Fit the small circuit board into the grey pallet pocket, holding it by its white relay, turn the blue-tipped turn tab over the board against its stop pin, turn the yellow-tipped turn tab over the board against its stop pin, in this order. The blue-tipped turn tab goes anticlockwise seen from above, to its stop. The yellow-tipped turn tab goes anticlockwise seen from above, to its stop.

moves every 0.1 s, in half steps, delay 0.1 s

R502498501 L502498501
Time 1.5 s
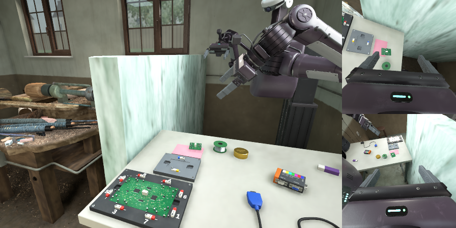C518 R563502526457549424413498549110e632515622 L543527413445571544529467590110e648512380

R502496501 L502496501
R502488501e500488500 L502488501e500488500
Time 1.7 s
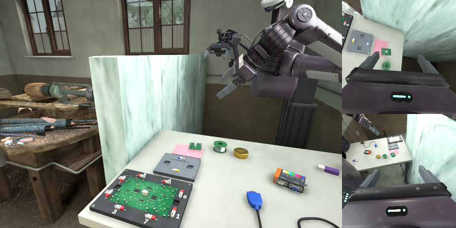C518 R563502526457549425413498549110e632515622 L543526413445571544529467590110e648512380

R504476501e502476501 L502474501e500476500
R504464501e498468499 L504464501e498468499
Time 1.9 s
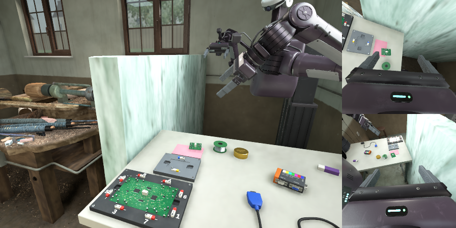C518 R563499526457549424413498549110e632512622 L543524413445571544529467590110e648509379

R504456501e496460499 L504456501e498460499
R502450501e496454499 L502450501e498454499
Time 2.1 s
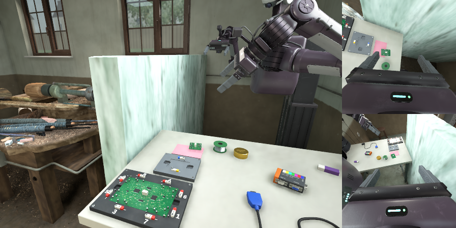C518 R563494526457549424413498549110e632508622 L543519413445571544529467590110e648504379

R502452501e498454499 L502452501e498454499
R502454499e498456499 L502454501e498456499
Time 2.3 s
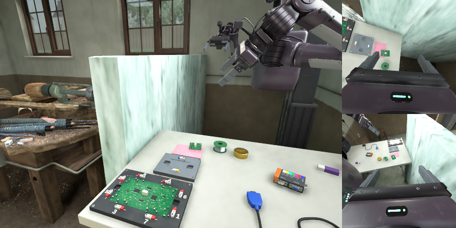C518 R563490526457549425413498549110e631505622 L543514413445571544529467590110e648502379

R502454499e498456499 L502454501e498456499
R504454501e500456500 L502454499e500456500
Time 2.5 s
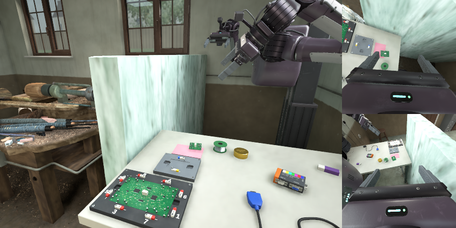C518 R563485526457549424413498549110e631500622 L543509413445571544529467590110e648497379

R504456501e500458500 L504456499e500458500
R502458501e500460500 L504458501e500460500
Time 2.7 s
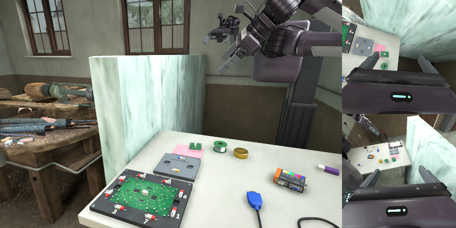C518 R563480526457549425413498549110e631495622 L543504413445571544529467590110e648492379

R502462501e502462501 L502460501e500460500
R502466501e502464501 L502464501e500464500
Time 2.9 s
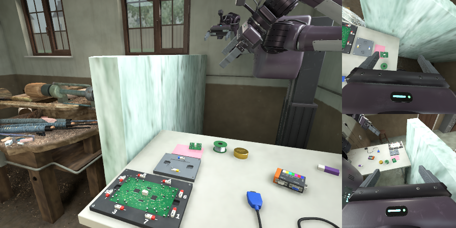C518 R563475526457549424413498549110e631490622 L543500413445571544529467590110e648487379

R504466501e500468500 L502466501e500466500
R504466501e500468500 L502468501e500468500
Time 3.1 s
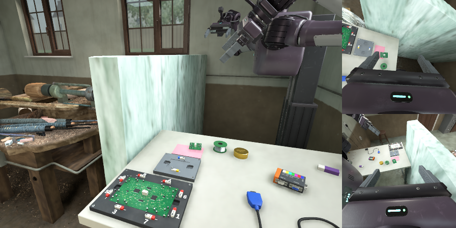C518 R563471526457549425413498549110e631484622 L543495413445571544529467590110e648481379

R502466501e498468499 L502466501e498468499
R502466501e500466500 L502464501e498466499
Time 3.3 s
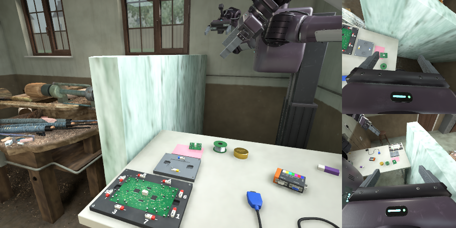C518 R563468526457549425413498549110e631482622 L543493413445571544529467590110e648479379

R504466501e502466501 L502464501e499464502
R504462501e500464500 L504462501e500464500
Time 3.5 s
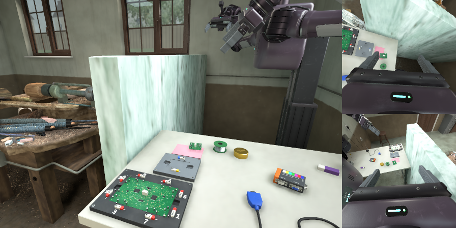C518 R563464526457549425413498549110e631479622 L543489413445571544529467590110e648476379

R502464499e498466499 L504464501e500466500
R502472501e502470501 L504472501e500470500
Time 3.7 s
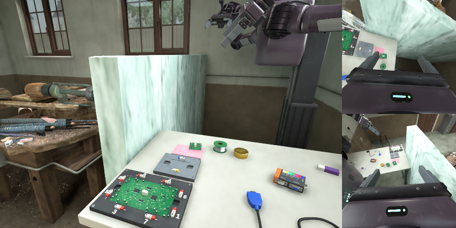C518 R563460526457549425413498549110e631475622 L543485413445571544529467590110e648472379

R504482501e508476500 L502482501e503476503
hold
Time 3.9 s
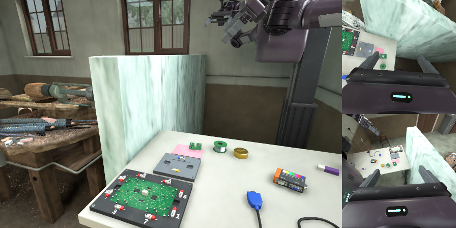C518 R563457526457549425413498549110e631471622 L543482413445571544529467590110e648468379

hold
hold
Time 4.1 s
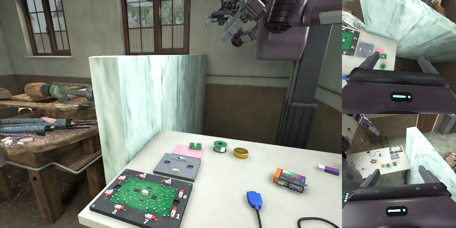C518 R563457526457549425413498549110e632470622 L543482413445571544529467590110e648466380

hold
hold
hold
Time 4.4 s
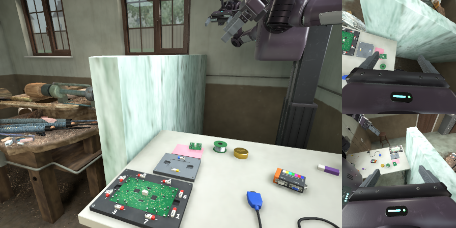C518 R563457526457549425413498549110e632470622 L543482413445571544529467590110e648467380

L500498500
L493498502498502501500
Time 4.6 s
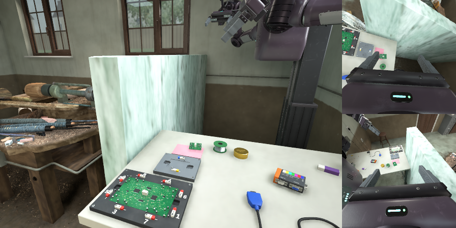C518 R563457526457549425413498549110e632470622 L543482413445571544529467590110e648467380

L486498507497504503500e493482494
L477500508497506503500e488474491
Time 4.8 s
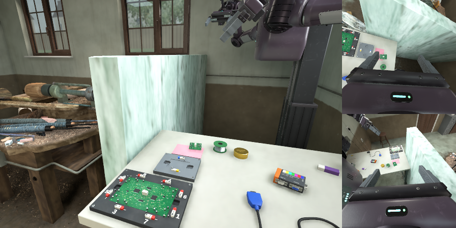C518 R563457526457549424413498549110e632470622 L541482413445571544531468590110e647466379

L468504512495506505500e481472487
L460506516495508505500e475464485
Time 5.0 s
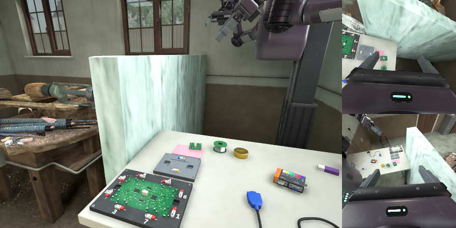C518 R563457526457549425413498549110e633470622 L537482415445571544534471589110e645462377

R502498501 L455508521497510505500e469460484
L450512526496510507500e465456484
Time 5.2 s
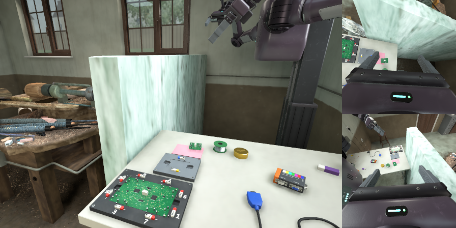C518 R563457526457549425413498549110e632470622 L533483416446571545537472589110e643459376

L446518533498510508500e461454483
L444526539500510508500e452458485
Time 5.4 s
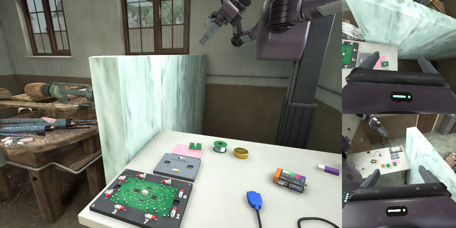C518 R563457526457549425413498549110e632470622 L525486421446570547542475587110e637452374

L443532545502510509500e443458487
L445542550504508507500e439460488
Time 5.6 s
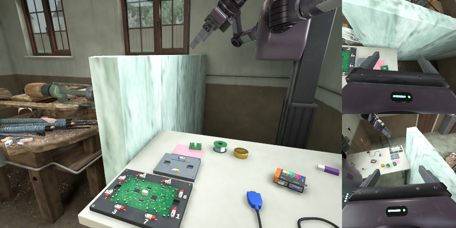C518 R563457526457549425413498549110e632470622 L520488424446569548545476586110e634449373

L449550553509506506500e434466491
L452558556511504507500e427474493
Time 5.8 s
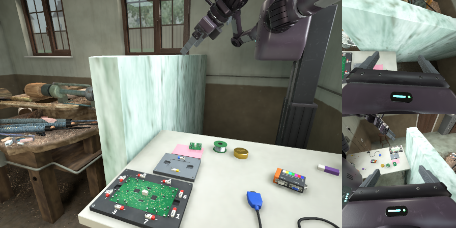C518 R563457526457549425413498549110e632470622 L512495431446566553549474583110e623443371

L458566555513502506500e425482493
L468574551515498504500e424488496
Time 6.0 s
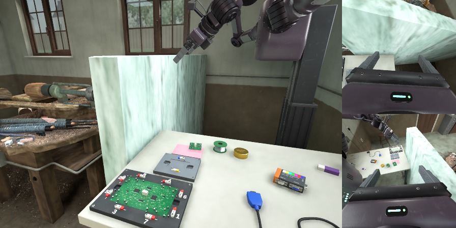C518 R563457526457549425413498549110e632470622 L507503438446562556551471581110e614441370

L478580542513496506500e425494501
L486586527507494506500e432502500
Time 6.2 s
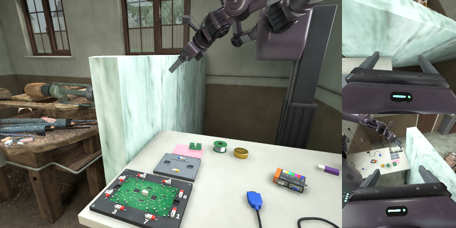C518 R563457526457549425413498549110e632470622 L505510441445559558550468580110e610440370

L495590511500490508500e435508503
L505592495495488509500e445514504
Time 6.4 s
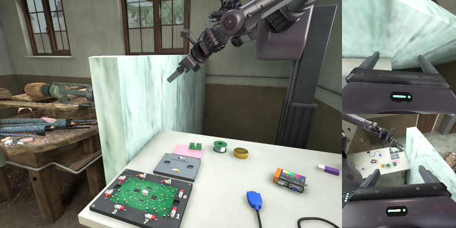C518 R563457526457549425413498549110e633470622 L503519444442557558549467581110e602440371

L514594485491488510500e449520505
L523592475487488509500e453524506
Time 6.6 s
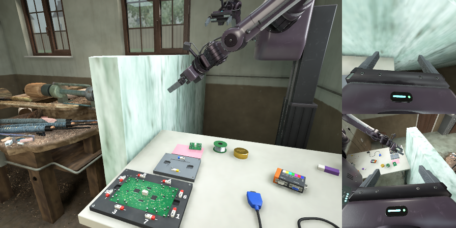C518 R563457526457549425413498549110e633470622 L504530443437556554546471584110e596442371

L532588467486486505500e459524506
L539584463487484503500e466528503
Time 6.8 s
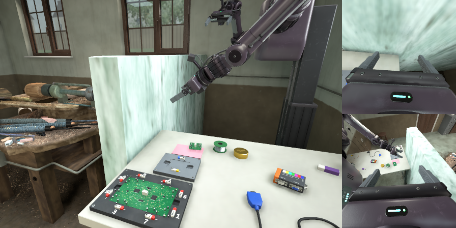C518 R563457526457549425413498549110e632470622 L506541440433557548543476587110e591444372

L544578460487484503500e472534503
L549572457485484502500e477534502
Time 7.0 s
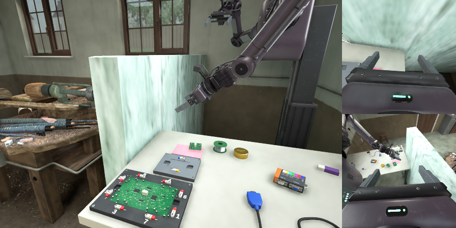C518 R563457526457549425413498549110e633470622 L511550435430559541537481591110e588447372

L551564456484484500500e483532502
L553556456484486498500e487526501
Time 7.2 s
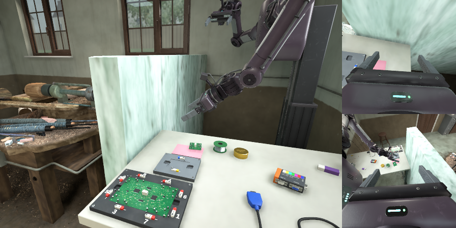C518 R563457526457549425413498549110e632470622 L516558430428561533532487594110e585450372

L550548460486488496500
L547540463488488497500
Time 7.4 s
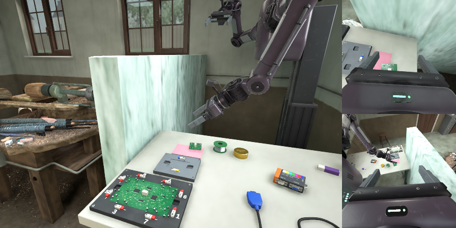C518 R563457526457549425413498549110e632470622 L523565424427564524526493596110e583454373

L542530468490490497500
L536522474490494497500
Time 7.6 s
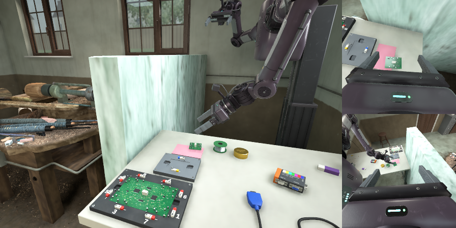C518 R563457526457549425413498549110e632470622 L526568421427565520523496597110e583456373

L528516479492494498500
L518508488496496499500
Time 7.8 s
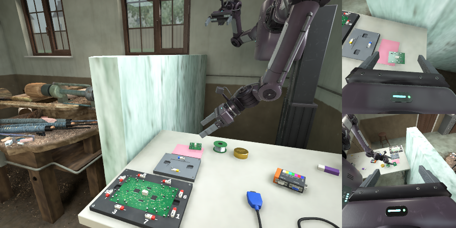C518 R563457526457549425413498549110e632470622 L530571418427567516520499598110e583457373

L509504496
hold
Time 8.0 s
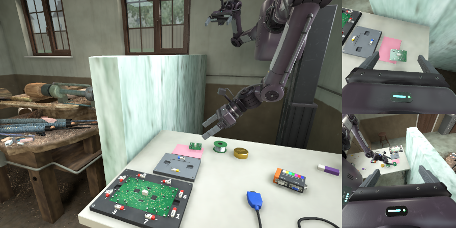C518 R563457526457549425413498549110e632470622 L531572417427567514519500598110e583458372

L502498501
hold
hold
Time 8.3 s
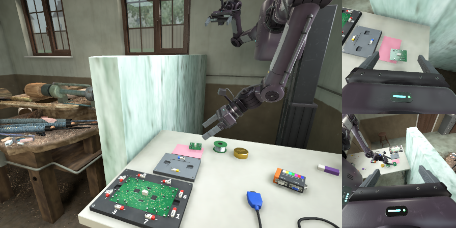C518 R563457526457549424413498549110e632470622 L531572417427567514519500598110e583458372

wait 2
L504496501
hold
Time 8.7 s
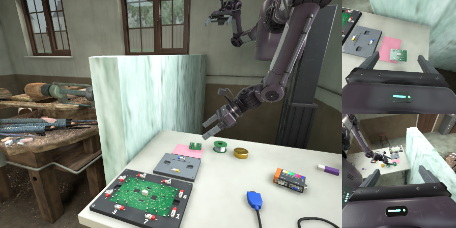C518 R563457526457549425413498549110e632470622 L531571417427567514519500598110e583458372

L504498501
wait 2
L498510501498500501460
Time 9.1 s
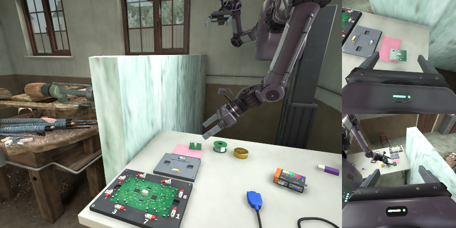C518 R563457526457549425413498549110e632470622 L532571417427567514519500598110e583458372

L493520504498500501460
L484526506495500503460
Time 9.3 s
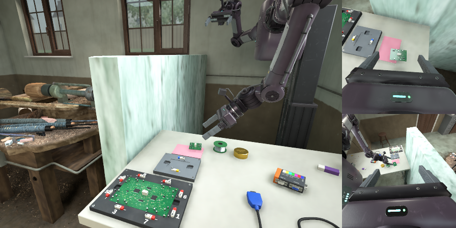C518 R563457526457549425413498549110e632470622 L531572417427567514519501598110e583459372

L476528506491500504500
L471530507491500504500
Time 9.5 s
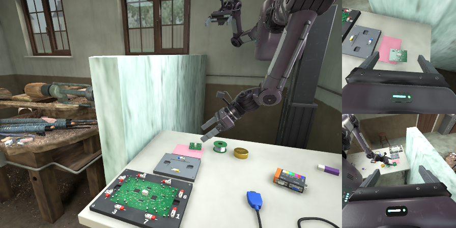C518 R563457526457549425413498549110e632470622 L529575418426566513519502598110e583463373

L473530509491500504460
L480528507493500502460
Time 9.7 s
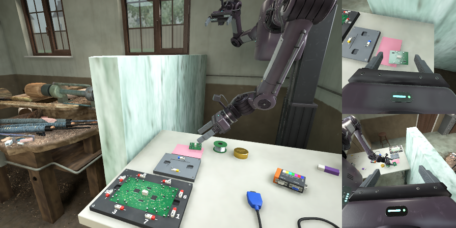C518 R563457526457549425413498549110e632470622 L525580419425566510519507598075e582470374

L488524505496500501461
L495520503
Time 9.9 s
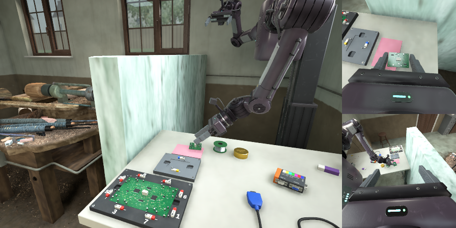C518 R563457526457549425413498549110e632470622 L523583419425565509519509598046e582473374

L500516500
L502508501
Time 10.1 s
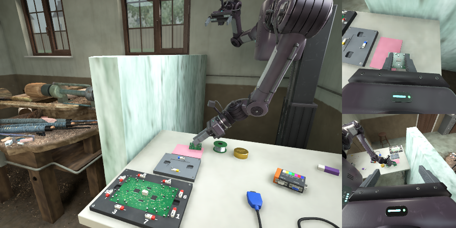C518 R563457526457549425413498549110e632470622 L522585420425565508519510598028e582475375

L504504501
L504502501
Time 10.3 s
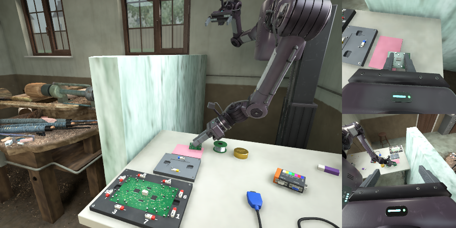C518 R563457526457549425413498549110e632470622 L522586420425565508519510598028e582476375

hold
L502498501
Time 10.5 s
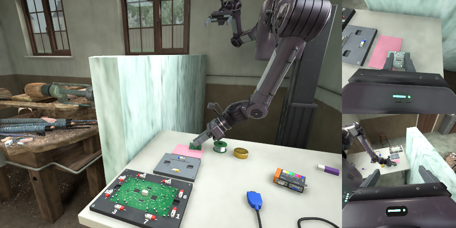C518 R563457526457549425413498549110e632470622 L522587420425565508519510598028e582476375

hold
L502498501499500502472
hold
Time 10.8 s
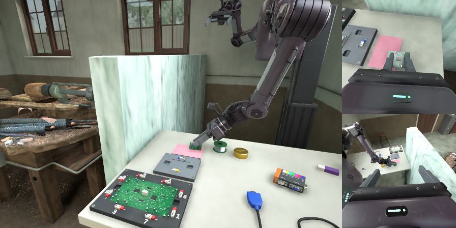C518 R563457526457549425413498549110e632470622 L522587420425565508519510598028e582476375

hold
hold
